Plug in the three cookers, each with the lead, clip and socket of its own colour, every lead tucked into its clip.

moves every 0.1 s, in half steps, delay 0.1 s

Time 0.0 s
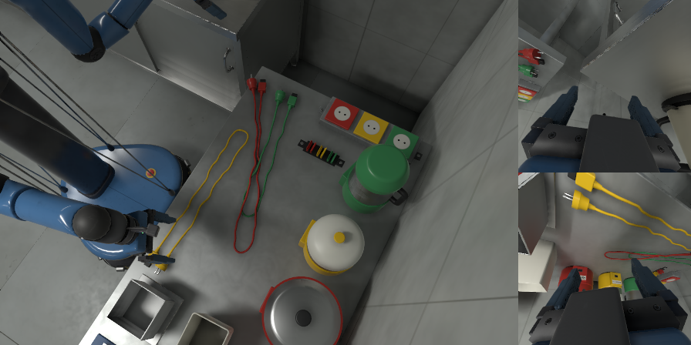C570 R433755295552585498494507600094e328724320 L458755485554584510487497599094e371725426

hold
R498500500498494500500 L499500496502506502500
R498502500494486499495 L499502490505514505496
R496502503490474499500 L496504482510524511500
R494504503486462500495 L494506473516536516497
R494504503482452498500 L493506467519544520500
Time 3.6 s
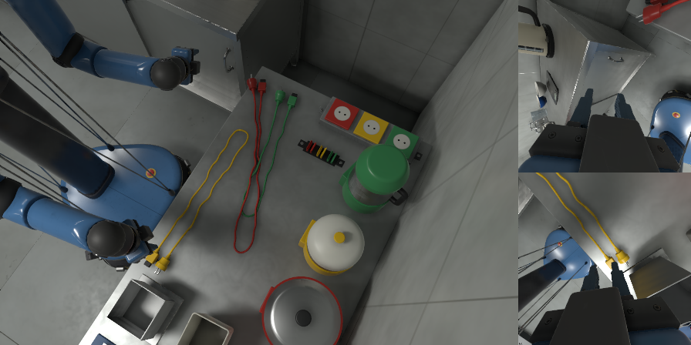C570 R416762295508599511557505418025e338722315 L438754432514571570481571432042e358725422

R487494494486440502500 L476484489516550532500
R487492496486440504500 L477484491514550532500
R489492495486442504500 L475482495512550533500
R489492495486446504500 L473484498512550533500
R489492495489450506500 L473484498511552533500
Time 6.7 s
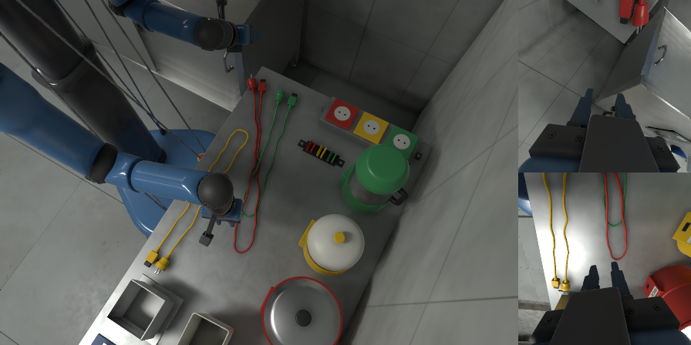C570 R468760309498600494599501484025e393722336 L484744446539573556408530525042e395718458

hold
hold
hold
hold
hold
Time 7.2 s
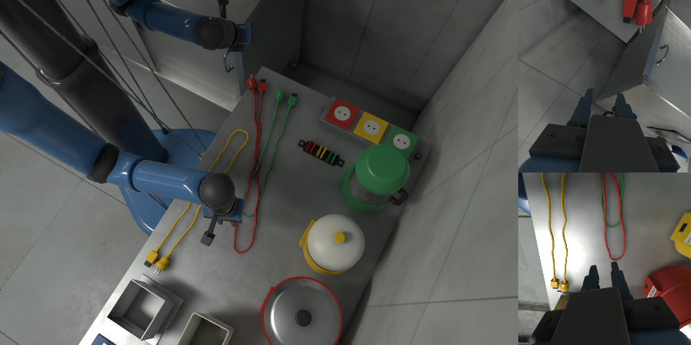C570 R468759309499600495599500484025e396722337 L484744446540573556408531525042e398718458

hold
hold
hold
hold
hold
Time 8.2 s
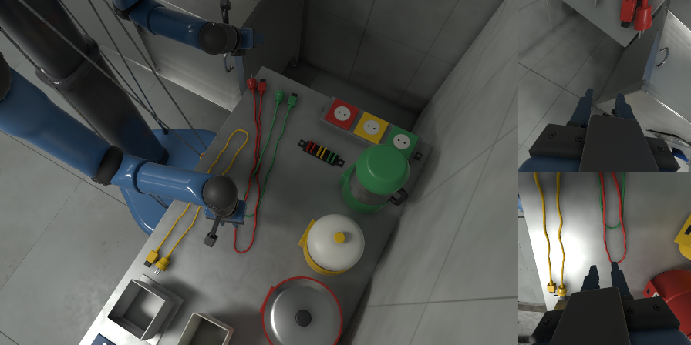C570 R469768309499600494599500484025e396729337 L485752446540573556408531525042e398725459

R500544500e498540500 L498546500e498540500
R500536500e500540500 L500538500e500540500
R500538500e500540500 L500536500e500540500
R500534500e500540500 L500532500e502542500
R500520500e502534500 L500520500e504536497
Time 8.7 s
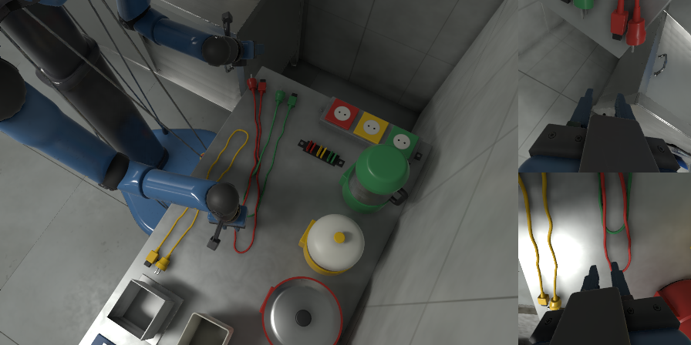C570 R469778309499600494599500484025e396738337 L485762446540573556408531525042e398734459

hold
hold
hold
hold
hold
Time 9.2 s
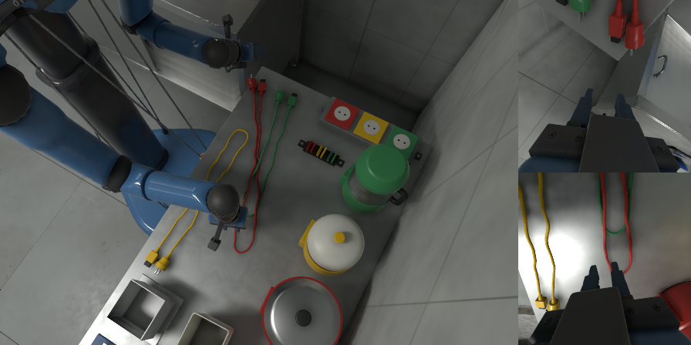C570 R469780309499600494599500484025e396742337 L485764446540573556408531525042e398739459

R502518500
R502536500
R504544499
R504544499 L500500500
R504540501500498500500
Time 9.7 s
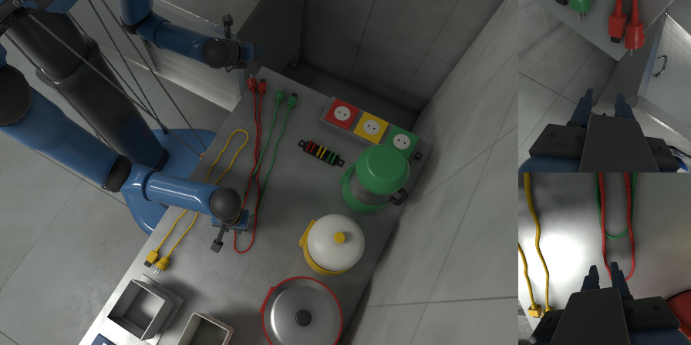C570 R470788309499600495599500484025e395742337 L485764446540573556408531525042e398739459

R504534501
R502520500
hold
hold
R500502500500500500497
hold
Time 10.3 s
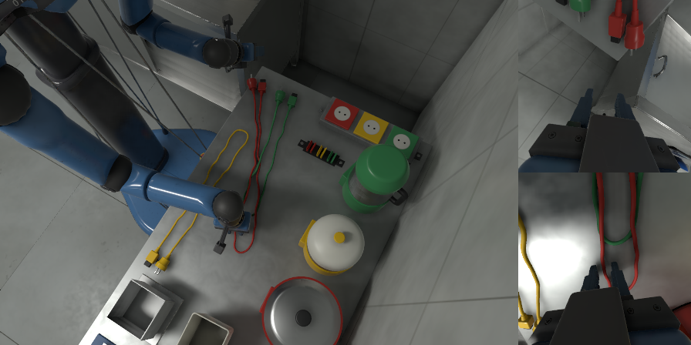C570 R470793309499600495599500485025e395742337 L485764446540573556408531525042e398739459

hold
R498502500500500500497
R498502500500500500497
hold
R500502500500500500497
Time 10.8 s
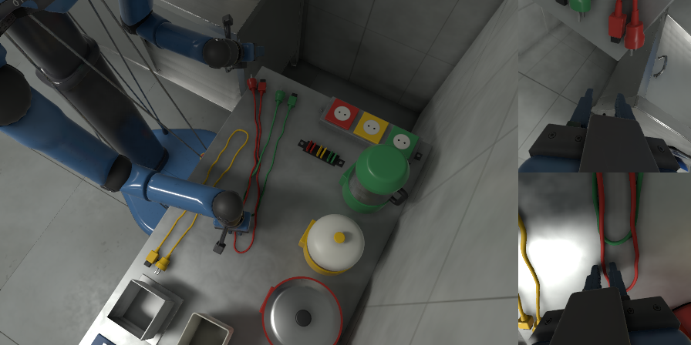C570 R470793309499600495599500485019e395742338 L485764446540573556408531525042e398739459

hold
R500502500500500500497
hold
R500502500498500500497
hold
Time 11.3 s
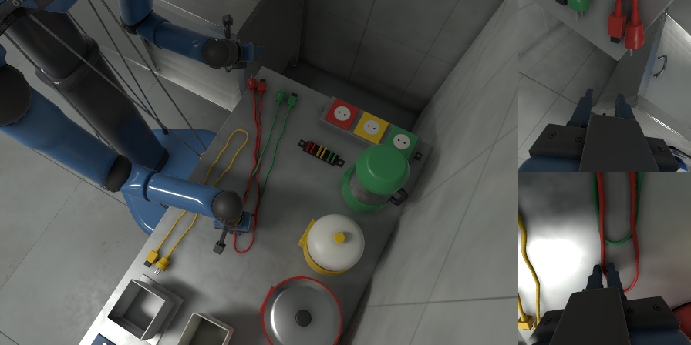C570 R470793309499600495599500485010e395742338 L485764446540573556408531525042e398739459

R500502500500500500497
hold
R500502500500500500497
hold
hold
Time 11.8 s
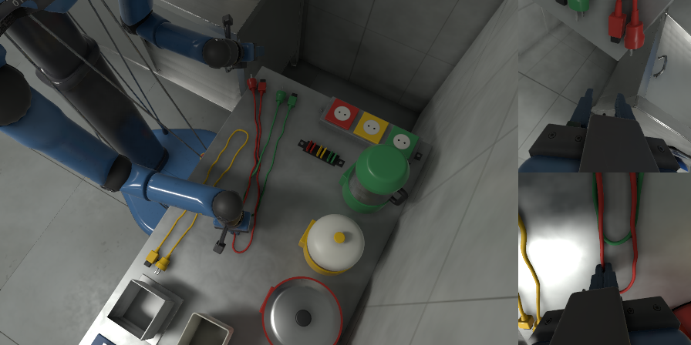C570 R470793309499600494599500485004e395743338 L485764446540573556408531525042e398739459

hold
R487496484
R472492468500500500507
R463492462
R459496462
R459498462
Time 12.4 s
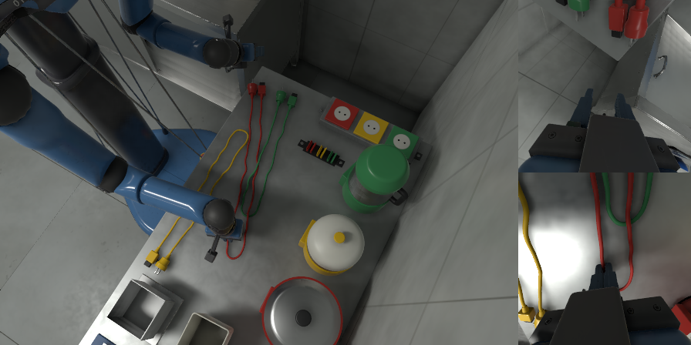C570 R464792303499600494599500485005e392743337 L485764446540573556408531525042e398739459

R459500462
R463500464
R468500469
R481498483
hold
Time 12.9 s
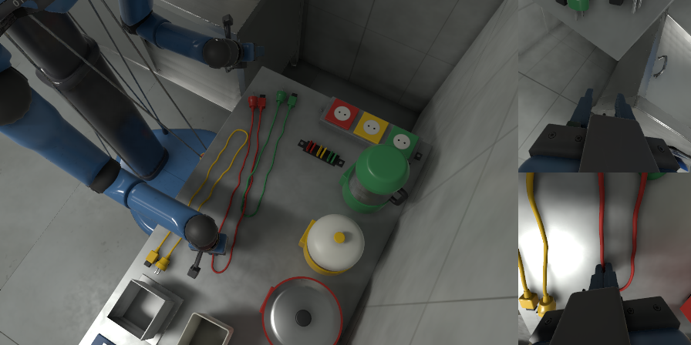C570 R454792294499600494599500485005e386744337 L485764446540573556408531525042e398739459

hold
R500500500
R500500500500500500521
hold
hold
hold
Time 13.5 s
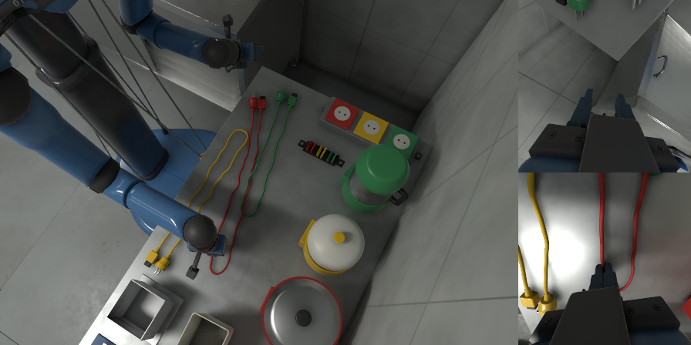C570 R454792294499600494599500485005e386744337 L485764446540573556408531525042e398739459

hold
hold
R500496500
R503474504
R506450509
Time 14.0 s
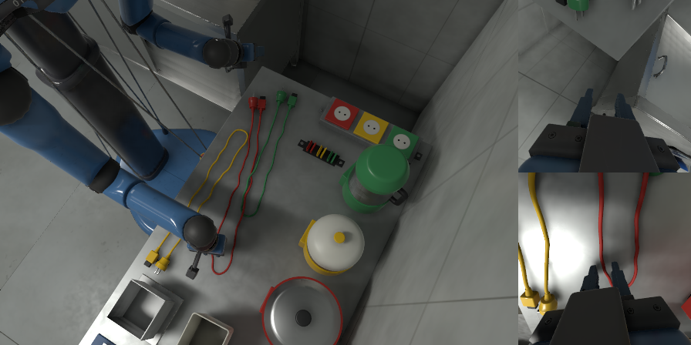C570 R454791294499600494599500485026e386744337 L485764446540573556408531525042e398739459

R511436518502500498500
R520434531503502495500
R539458560508502490500
R556488588514502485503
R562500601515502483500
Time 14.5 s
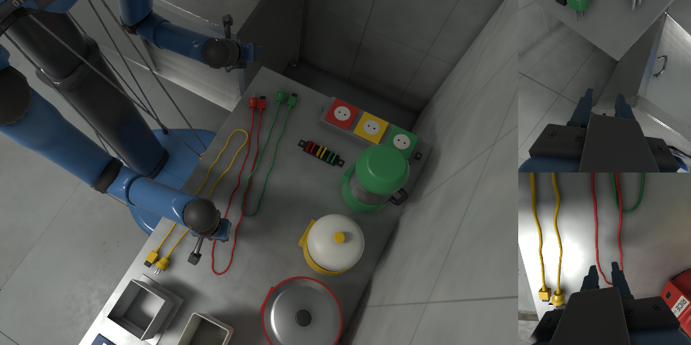C570 R462777307506600500598494484026e389744338 L485764446540573556408531525042e398739459

R563500605516502485500
R561498605518502489500
R559496605519504491500
R557494606519504493500
R555494606519502495503
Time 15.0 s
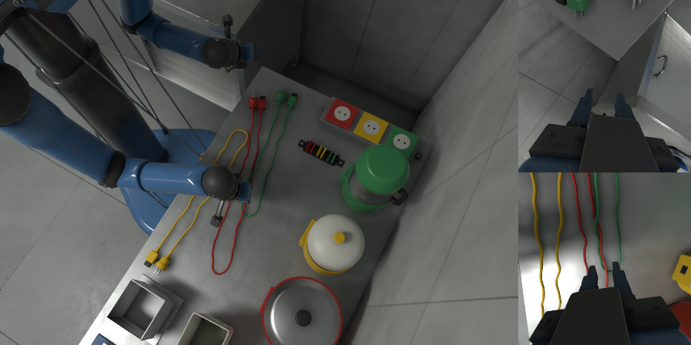C570 R477776333516598513597487480029e392743340 L485764446540573556408531525042e398739459

R557494608519502495500
R555494608520502497500
R553494608520502499500
R551494609520502499503
R551496609518504499500
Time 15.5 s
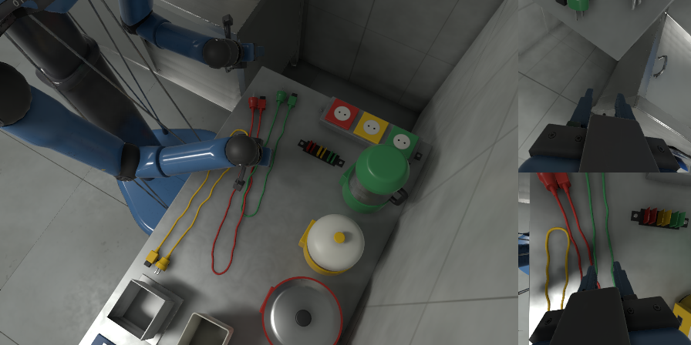C570 R491775363519594530596488476035e402741344 L485764446540573556408531525042e398739459

R551498609518504501500
R549504609518504501500
R549508607520504501500
R547512606520506501500
R544516600518506501500
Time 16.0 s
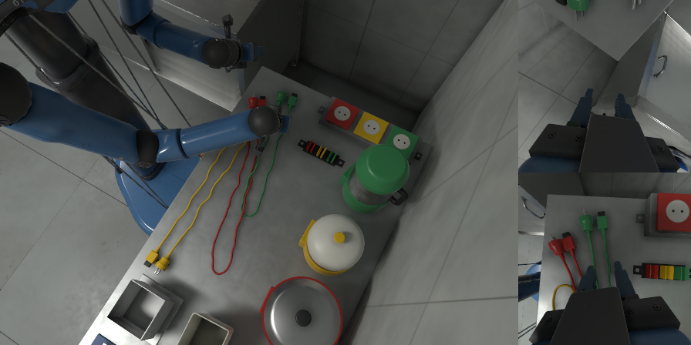C570 R505776392519588545596494471035e414735352 L485764446540573556408531525042e398739459

R534518579514504502500
R524514555511504502500
R513508528
hold
hold
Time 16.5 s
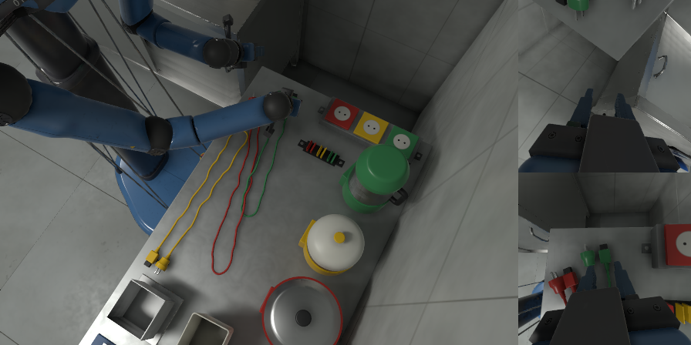C570 R511779408519583552595499468035e423729358 L485764446540573556408531525042e398739459

hold
R506518509
R511536518502500500497
R512540522
R512534520
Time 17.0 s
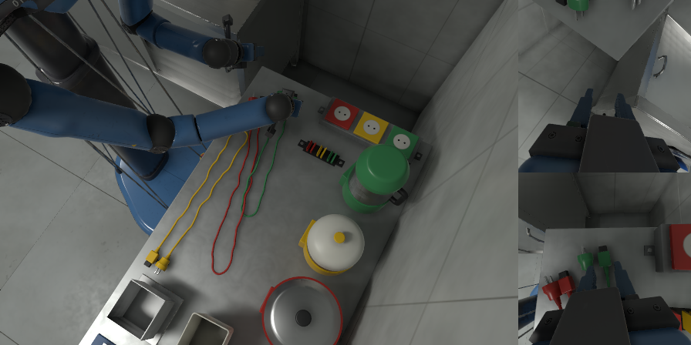C570 R513785411519583553595499468035e425727359 L485764446540573556408531525042e398739459

R507530517500500500500
R505524515
R502514510
hold
hold
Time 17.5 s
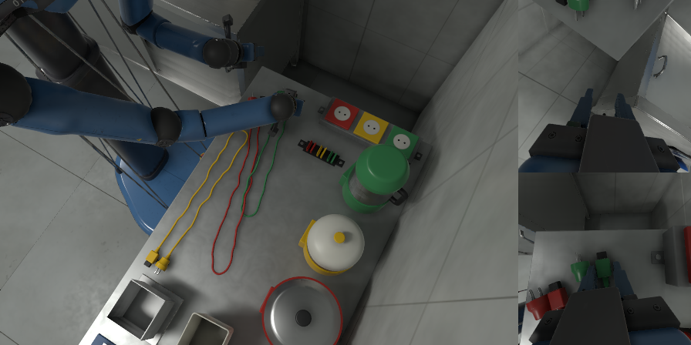C570 R514790415519583553595499468032e428724362 L485764446540573556408531525042e398739459

R500500498500500500478
hold
hold
hold
R500496500
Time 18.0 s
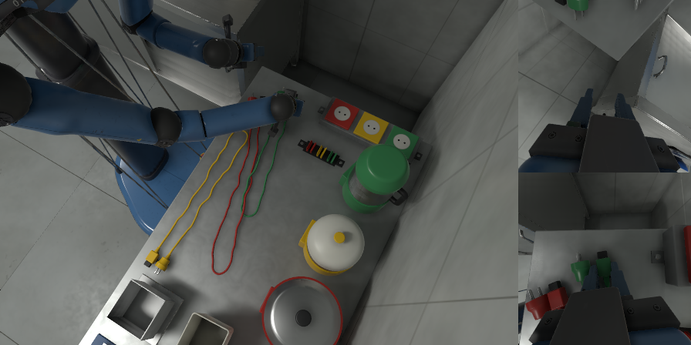C570 R514790415519583553595499468024e428724361 L485764446540573556408531525042e398739459

R500484500
R498470498
R497458496
R499452496
R499456496
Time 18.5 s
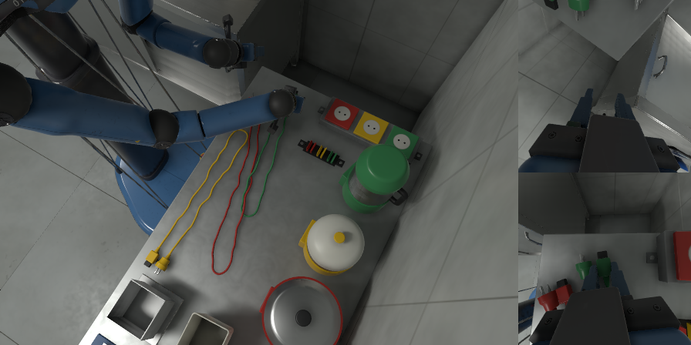C570 R514782414519583553595499468024e427726361 L485764446540573556408531525042e398739459

R500468498
R500484498
R500494500
hold
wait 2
R505494495500510500500
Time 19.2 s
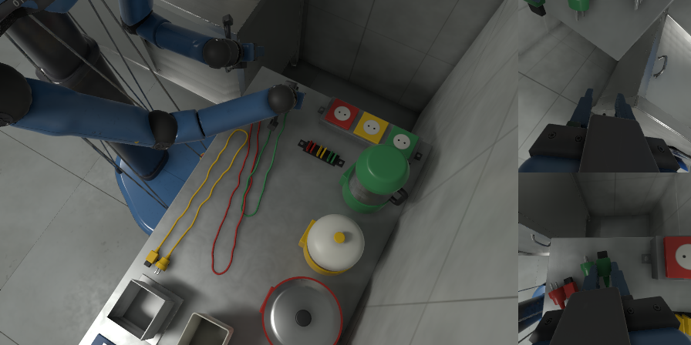C570 R514777414519583553595499468024e426726360 L485764446540573556408531525042e398739459

R512488488500522500500
R519480479500534500500
R526472473500546500500
R531468466500554500500
R532466462500560500500
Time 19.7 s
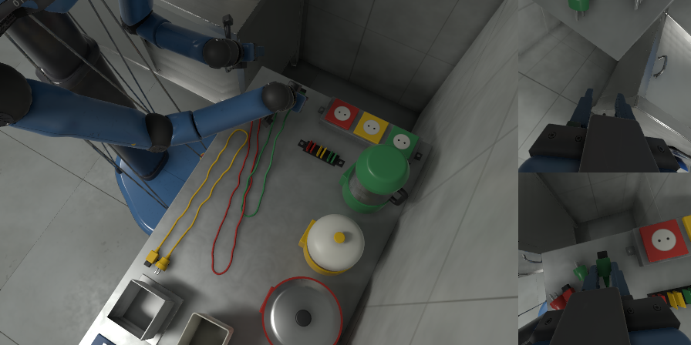C570 R519773408533583545581500441024e423729360 L485764446540573556408531525042e398739459

R532470460500564500500
R529474458500564500500
R525480457500564500500
R520486454500564500500
R516488455500564500500
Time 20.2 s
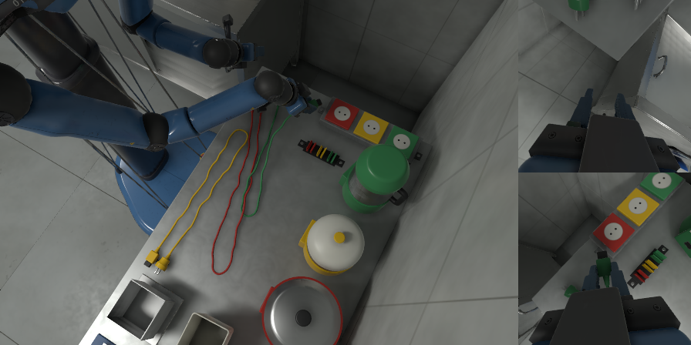C570 R527766397553583519533500406024e421730361 L485764446540573556408531525042e398739459

R516488453500564500500
R514490453498566500500
R512490453498566500500
R510490452500564500500
R507492448500564500500
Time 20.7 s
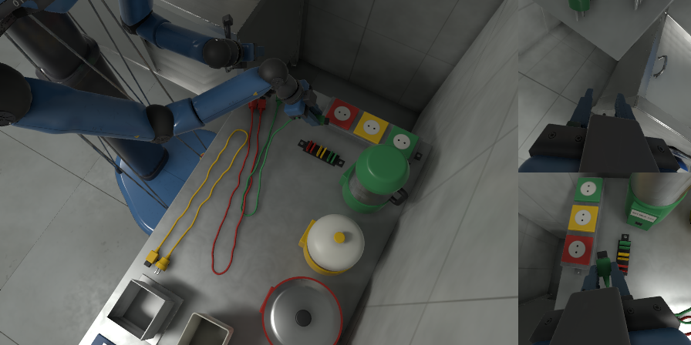C570 R531763384554583484473499404024e425726365 L485764446540573556408531525042e398739459

R498496440500564500500
R488498431500564500500
R481502426500564500500
R479504425500564500500 L501500496
R476506423500564500500 L508506476498502500500
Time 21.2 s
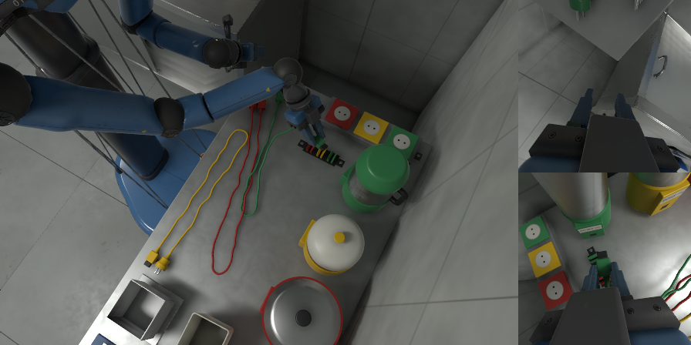C570 R528763364532583454419499442024e434719365 L485764446540573556408531525042e398739459

R477506425500562500500 L516512453496504499500
R475508423500558500500 L525520425494506499500
R471510424500552500500 L530526405494506499500
R465514417500538500500 L533530397496506499500
R460518411500526502500 L533532397498506498500
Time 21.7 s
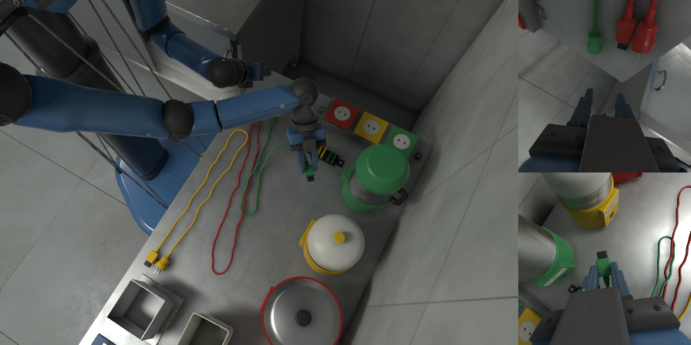C570 R522765345508583444401500485024e439715361 L491769428543574551410533528042e410742455

R456522408500516500500 L534538405502502498500
R454522411500512500500 L531542420504498499500
R454524413500508500500 L522540452508494501500
R456524412500506500500 L512532486509492503500
R461526413 L504516501504494501500
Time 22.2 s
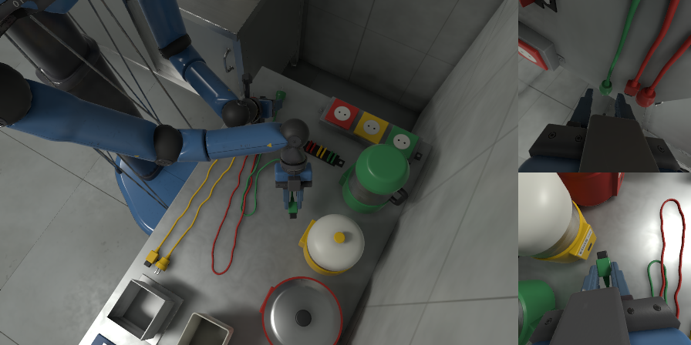C570 R510771319501583444400500499024e431724349 L499780408542571556409532528042e426746440

R467526416 L500504502
R473526417498496500500 L500500500500500500500
R478528419498494500500
R484530422500490500500
R487532427500488500500
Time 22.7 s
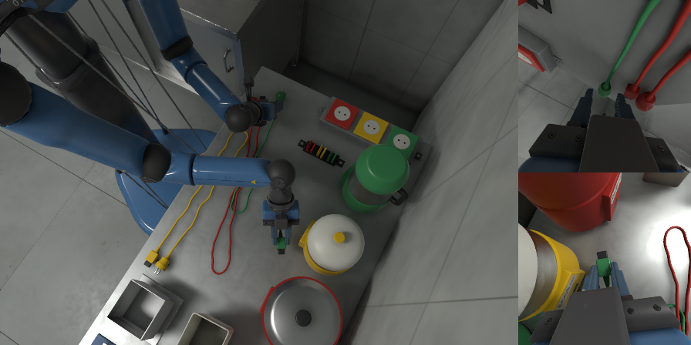C570 R503779296501583444400499497024e423730340 L499781408541571557409531527042e427746438

R490534445500492500500
R492536467500496500500
R496534487
R498532498
R500520502
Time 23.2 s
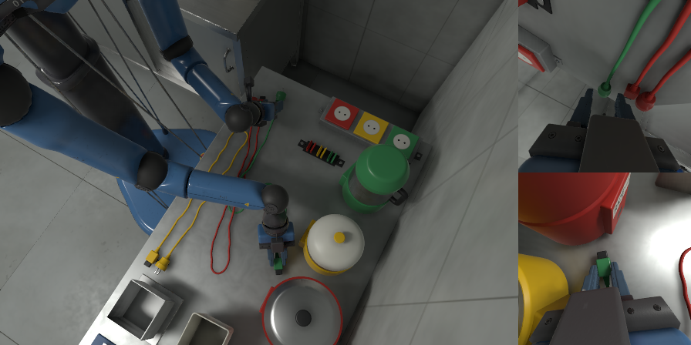C570 R501789285504583444400499491024e421731335 L499781408541571557409531527042e427746438

R500504500500498500500
R500500500
hold
hold
L506512513498502500500
L513524526
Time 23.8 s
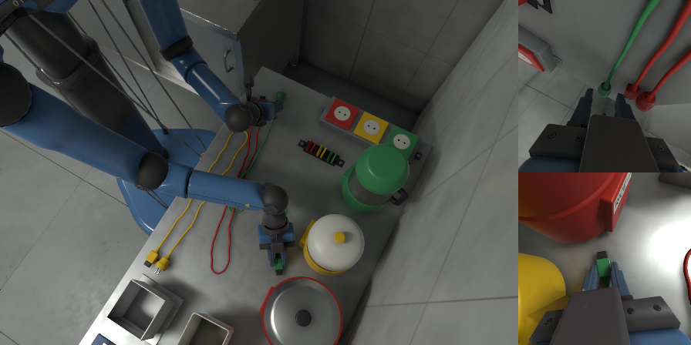C570 R501790286505583444400499491024e421731335 L499781408541571557409531527042e427746438

L515526528498502500500
L514524524
L514524520500502500500
L511520514
L505510507
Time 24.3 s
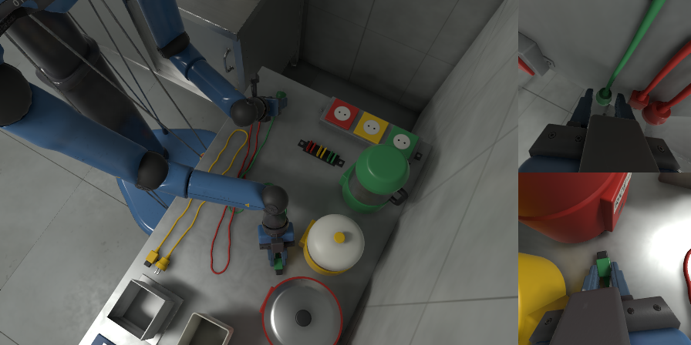C570 R501790286505583444400499491024e421731335 L504789415542572556409531528042e424746441

L503504504
L503504504500500500468
hold
hold
hold
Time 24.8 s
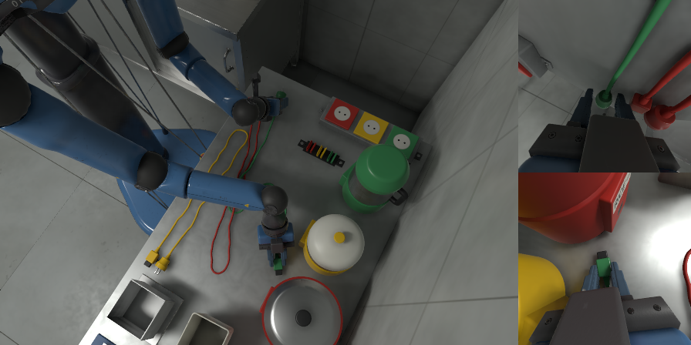C570 R501790285505583444400499491024e421731335 L504789416541572556409531528033e424746441

hold
hold
L498486498
L497460496
L497444494
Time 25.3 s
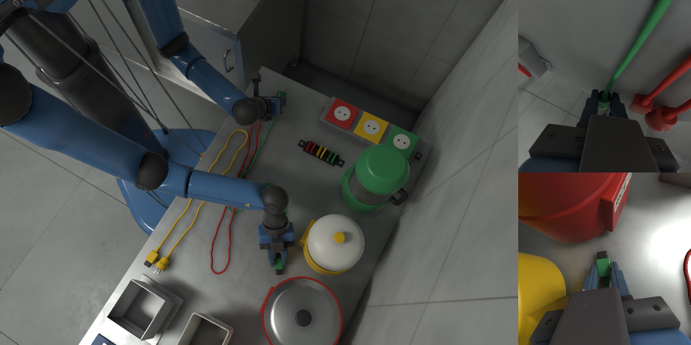C570 R501790286505583444400499491024e421731335 L504788416542572556409531528024e424746441

L495442495
L497458496
L500480498
hold
hold
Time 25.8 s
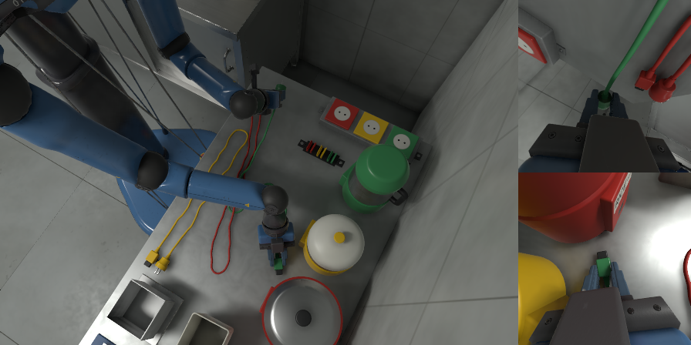C570 R501790286505583444400499491024e421731335 L503777415542572555409531528024e425746440

hold
L500504500503508506500
L500508502504518510500
L500514502507526515500
L502520502507534519500
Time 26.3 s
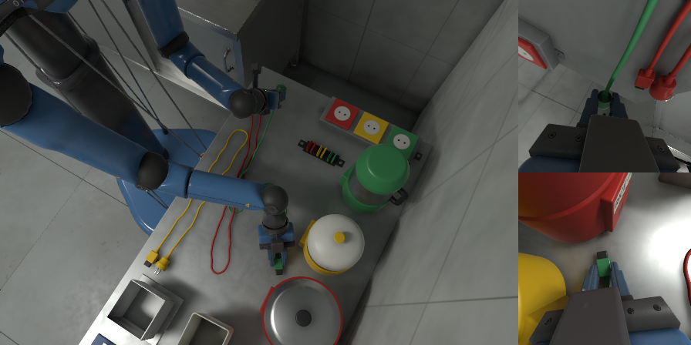C570 R501790286505583444400499491024e421731335 L503778415543573553411526537024e424746441

L503524504508538523500
L501524504508540525500
L500520502508536521500
L500518502507530517500
L500524500504520511500
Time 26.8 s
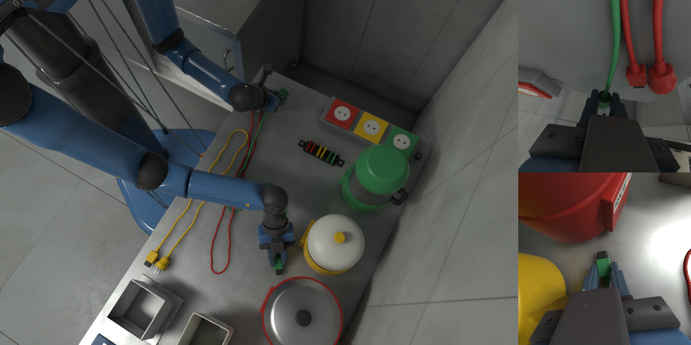C570 R501790286505583444400499491024e421731335 L504784416544578544425504567024e420745444

L500530500503512506512
L500520500
hold
hold
L498500500
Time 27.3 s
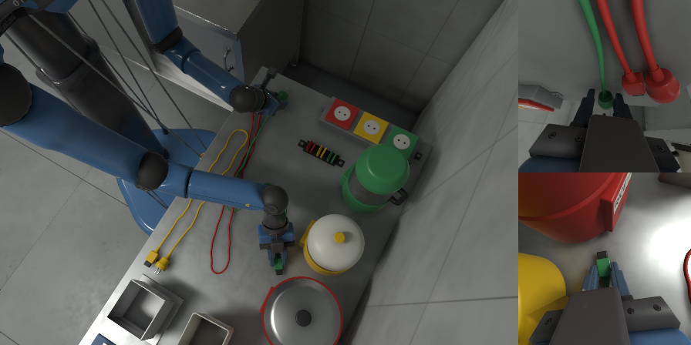C570 R501790286505583444400499491024e421731335 L504789416544579542431500572036e419745445

L500506500
L500510500502500500474
L500506500
hold
hold
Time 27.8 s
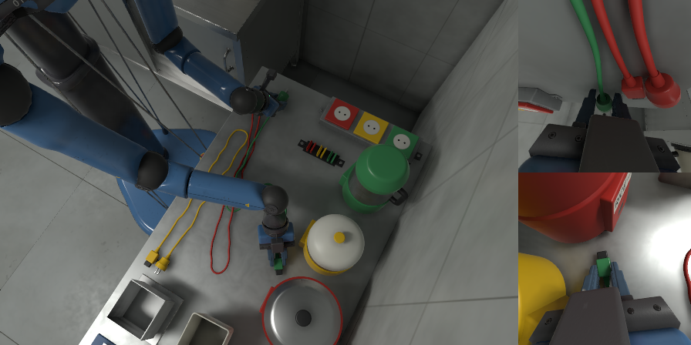C570 R501790286505583444400499491024e421731335 L504790416544579543431499572025e419745445

hold
hold
L500496500
L500474498
L497450496
L495442497
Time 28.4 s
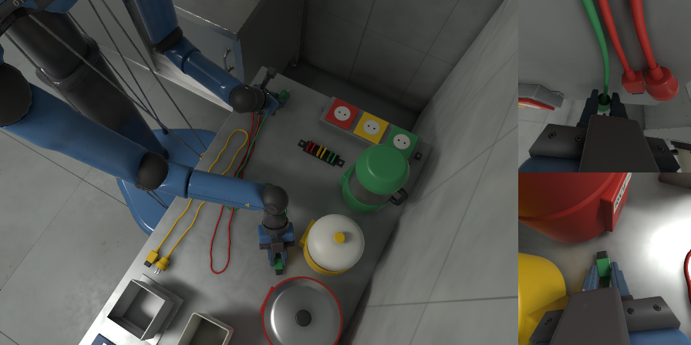C570 R501790286505583444400499491024e421731335 L504785415544579543431500572024e420745445

L495446497
L498468498
L500490500
hold
hold
L500514502
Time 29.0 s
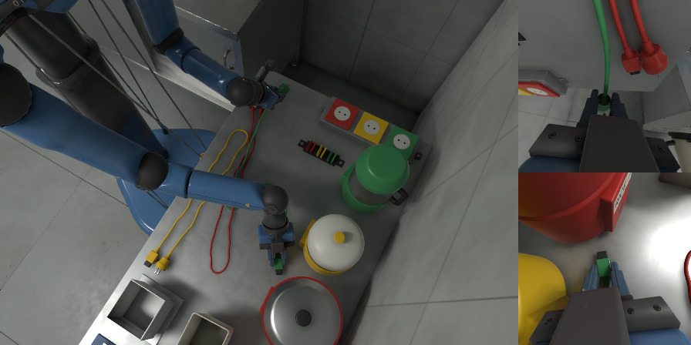C570 R501790286505583444400499491024e421731335 L503778415544579543431499572024e420745444

L502532502
L502540502
L503542504
L503540504
L502534502500500498512
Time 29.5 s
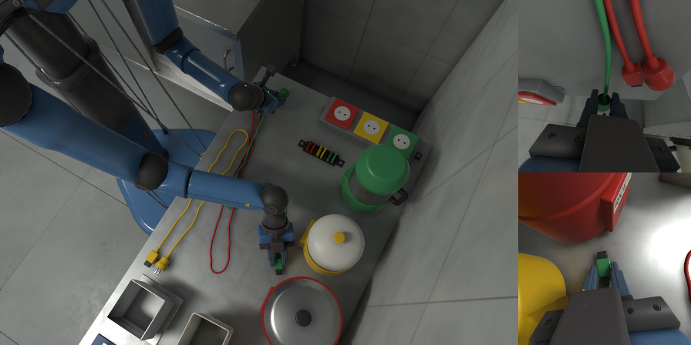C570 R501790286505583444400499491024e421731335 L504786416544579543431499572024e420745445

L500518500
hold
hold
L500500500
hold
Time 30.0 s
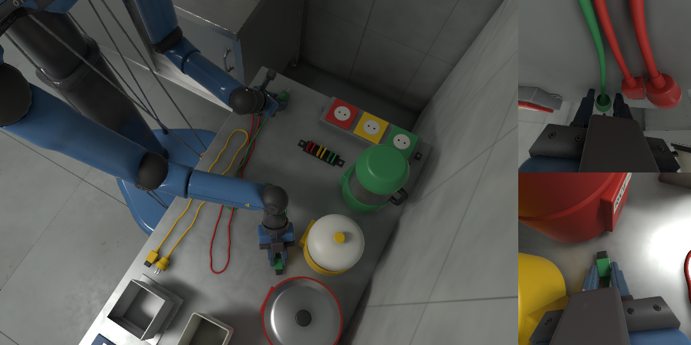C570 R501790286505583444400499491024e421731335 L504790416545578543431500572036e419745445

hold
hold
hold
hold
hold
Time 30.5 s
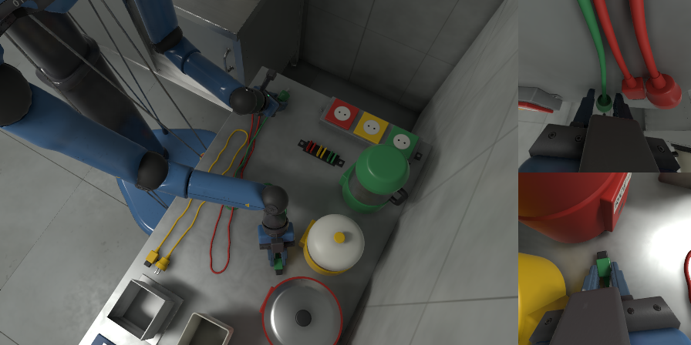C570 R501790286505583444400499491024e421731335 L504791416545578543431500572036e419745445

L503500504502492500500
L505502507504482497500
L507502507503480495500
L505500505504484497500
L503500504502490498500
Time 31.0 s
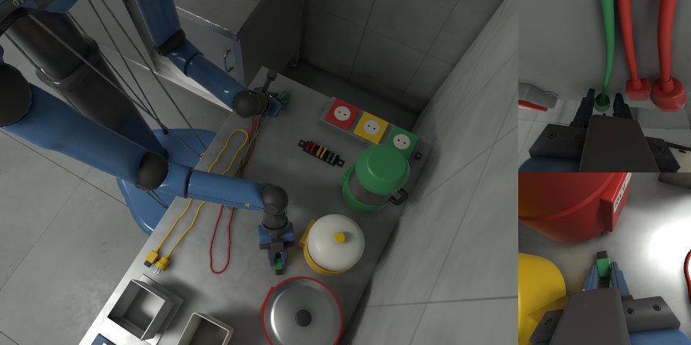C570 R501790286505583444400499491024e421731335 L505791417541577550423500564036e423745442

L500500502
L498500502500500500500
L500498500500500500474
hold
hold
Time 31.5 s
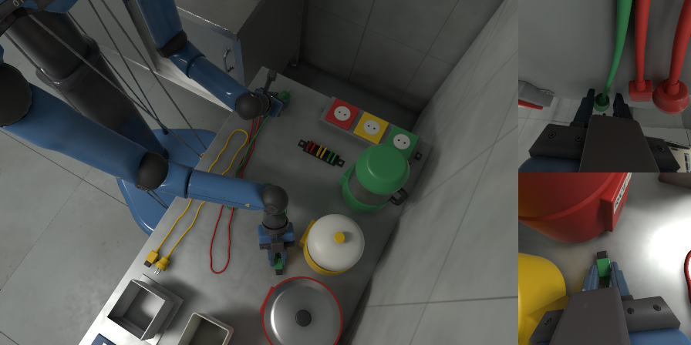C570 R501790286505583444400499491024e421731335 L505791417540576551421500561035e423746441

hold
L498496500
L498474498
L497452496
L497442494
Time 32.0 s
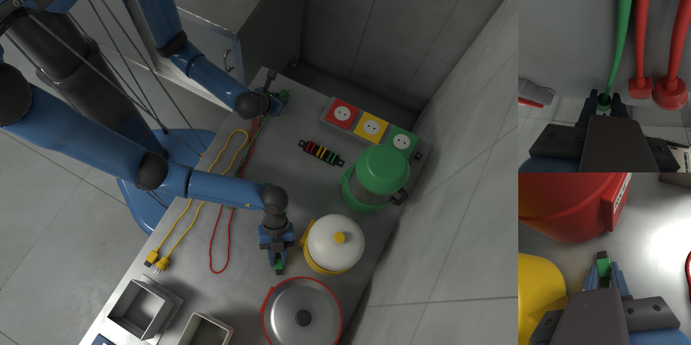C570 R501790286505583444400499491024e421731335 L505789417540576551421500561027e423745442

L495446495
L498468498
L500490500
hold
hold
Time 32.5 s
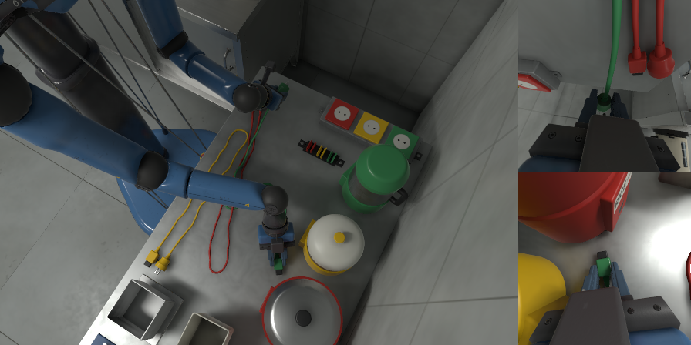C570 R501790286505583444400499491024e421731335 L504778416540576551421500561027e424746441

R498500500500500500516
hold
hold
R500500500
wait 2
R499486506 L498494500500506500500
